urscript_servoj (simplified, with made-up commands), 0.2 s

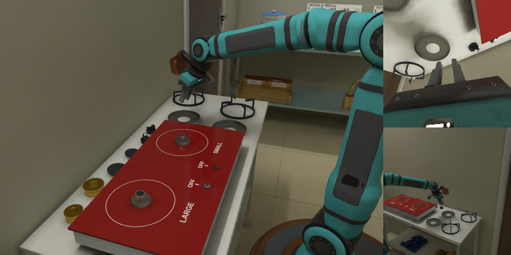R joints 35 -5 113 5 47 -11, 580 -349 131, 39 -19 -90, 46 89 1, 24. Camera 381 733 593, 14 -87 -47, -99 -16 0
servoj([0.6151, -0.0917, 1.9687, 0.0905, 0.8203, -0.1839])
rq_move(200)

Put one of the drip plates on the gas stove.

servoj([0.7051, -0.0500, 2.0003, 0.1267, 0.6869, -0.2361])
